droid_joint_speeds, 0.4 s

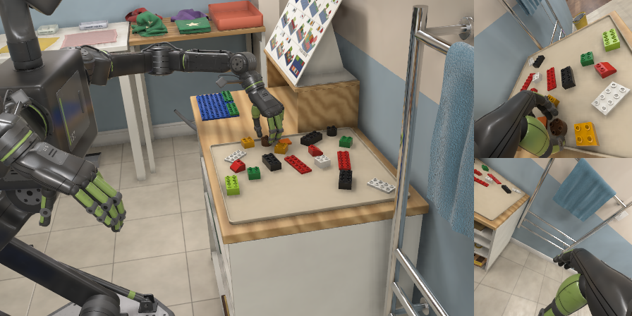R joints 117 115 -69 129 -79 97 -164, 241 -441 242, 0 0 -100, 100 0 0, 96, tips 15 -12 123, 21 106 124, 4 106 125, -13 107 122, -28 104 102. L joints 68 55 -67 87 91 -59 -24, 547 258 32, -1 0 -100, -66 75 1, 37, tips 15 -21 125, 23 -73 125, 6 -73 125, -10 -40 66, -21 -39 60. Torso joints 305. Base. Camera 521 -1093 679, -4 88 -47, 100 1 -6

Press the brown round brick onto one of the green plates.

[0.00, 0.00, 0.00, 0.00, 0.00, 0.00, 0.00, 0.00, 0.000, 0.000, 0.000, 0.000, 0.000, 0.000, 0.000, 0.000, 0.000, 0.000, 0.000, 0.000, 0.000, 0.000, 0.000, -0.01, -0.01, 0.00, -0.01, 0.00, 0.01, -0.01, 0.76, 0.000, -0.016, 0.000, 0.000, 0.018, 0.000, 0.000, 0.018, 0.000, 0.000, 0.000, 0.000, 0.000, 0.000, 0.000, 0.000, 0.000, 0.000, 0.000]
